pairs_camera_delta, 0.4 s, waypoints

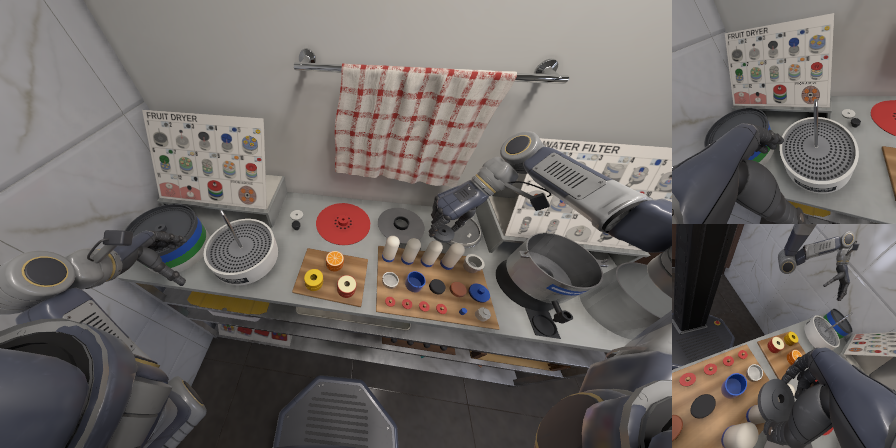R 285 18 611, -2 63 78, -96 22 -20, 35, tips 15 11 124, 15 79 126, 6 43 69, -10 41 61, -21 41 55. L -367 83 541, 39 45 80, 39 71 -59, 96, tips 15 12 123, 21 -106 124, 4 -106 125, -13 -107 122, -28 -104 102. Base. Head 5 50. Camera 1500, 0 -64 -77

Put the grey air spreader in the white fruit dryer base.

R: position x=+0 y=+0 z=+0 grip=-15 thumb thumb_x=+0 thumb_y=+5 thumb_z=+0 index index_x=+0 index_y=-5 index_z=+0 middle middle_x=+0 middle_y=+0 middle_z=+1 ring ring_x=+0 ring_y=+0 ring_z=+0 little little_x=+0 little_y=+0 little_z=+0 | L: position x=+0 y=+0 z=+0 | base forward=+0 left=+99 turn_left=-0.6 | head pan=+0.1 tilt=-0.2
